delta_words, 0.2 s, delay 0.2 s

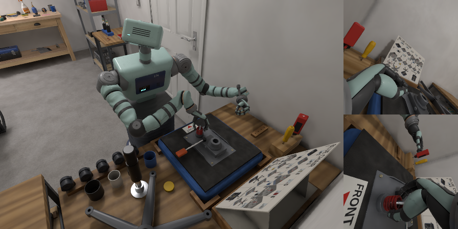R 135 714 736, -5 94 -34, 99 1 -11, 40, tips 14 12 105, 18 65 106, 3 65 106. L 350 652 798, -78 8 -62, -63 -1 78, 0, tips 12 -34 104, 18 -42 105, 4 -41 105. Base. Camera 839, -2 64 77, 100 3 0

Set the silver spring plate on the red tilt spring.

R open 10t499496500i500506500m500506500 L right 0t501497500i500502499m499501500 B500500500
